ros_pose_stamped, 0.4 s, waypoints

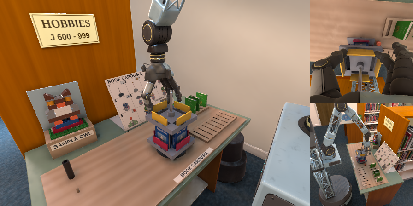R 575 0 212, -1 0 -100, -12 -99 0, 78, tips 0 -53 176, 30 95 176, 0 48 178, -30 94 176. Camera 182 450 499, 62 -66 -43, -74 -67 -5
pose: {position: {x: 0.5748, y: 0.0002, z: 0.2123}, orientation: {x: -0.998, y: 0.060, z: 0.004, w: 0.000}}
gripper: {position: 0.0779}
thumb: {thumb_x: 0.0000, thumb_y: -0.0528, thumb_z: 0.1758}
index: {index_x: 0.0303, index_y: 0.0948, index_z: 0.1765}
middle: {middle_x: 0.0000, middle_y: 0.0484, middle_z: 0.1778}
ring: {ring_x: -0.0303, ring_y: 0.0941, ring_z: 0.1763}

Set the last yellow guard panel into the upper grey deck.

pose: {position: {x: 0.5750, y: 0.0003, z: 0.2060}, orientation: {x: -0.998, y: 0.062, z: 0.004, w: 0.000}}
gripper: {position: 0.0634}
thumb: {thumb_x: 0.0000, thumb_y: -0.0367, thumb_z: 0.1740}
middle: {middle_x: 0.0000, middle_y: 0.0243, middle_z: 0.1738}
ring: {ring_x: -0.0303, ring_y: 0.0941, ring_z: 0.1764}
